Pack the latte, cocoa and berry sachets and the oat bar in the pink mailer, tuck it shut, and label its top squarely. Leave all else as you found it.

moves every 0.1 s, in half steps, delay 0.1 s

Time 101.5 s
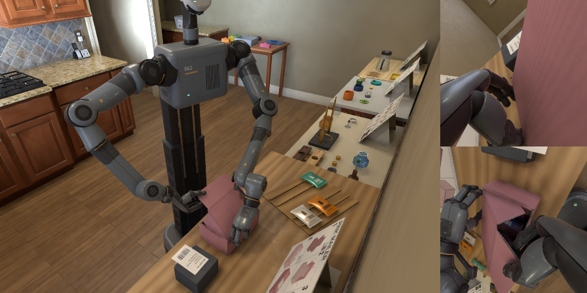C533 R480697459588494548513599489000t517532623i524554624m506543620r487541563e380608463 L515728435503600494552503585050t516487623i527420625m506420625r487460566e546639534

R504526499481500477500r500500497e487564542
R506528497481502477500i499487495e492568545
R510528496484500480500e500568544 Lt503499500
R513528493487500482500t502525491i499490496m500495496r500501497e507570546 L496500501500500500500
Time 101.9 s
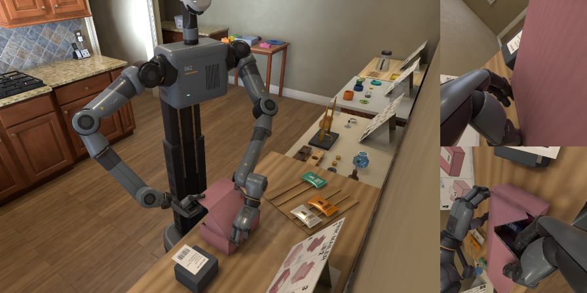C533 R480702459586486549529593476000t517531623i524551623m506542621r487541560e378620471 L516728435504600494552503585050t515487624i527420625m506420625r487460566e547638534

R513526491489502485500e511564544 Lt504499500
R513526491493502490500e516554535
R514524492495500494500t504524491i500494497m500493495r500501499e519542523 Lt504499500
R514520492e519532512 L494500500t505500500
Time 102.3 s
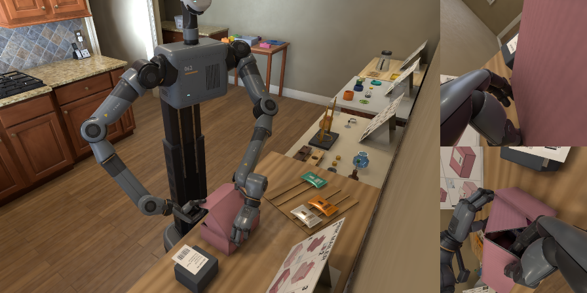C533 R482708457584482551537588469000t515532623i524548622m506545622r487542557e380633480 L516728435504600494552503585050t515486624i527420625m506420625r487460566e547638534

R514516492i500496499m500490494r500501499e517522506
R514512492503502503500e514514501
R513508493504502504500t506524491i500498499m500488492e510508499
R510506496504500504500e508506500 Lt505500500
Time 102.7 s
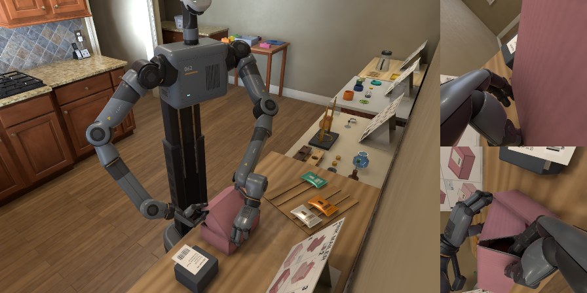C533 R483711456585482550537588469000t514532623i523546622m506547623r486543556e383637482 L516728435504600494552503585050t516487623i527420625m506420625r487460566e547638534

R509502498504500504500e506506500
Ri500501500m500486491e504502499
hold
hold
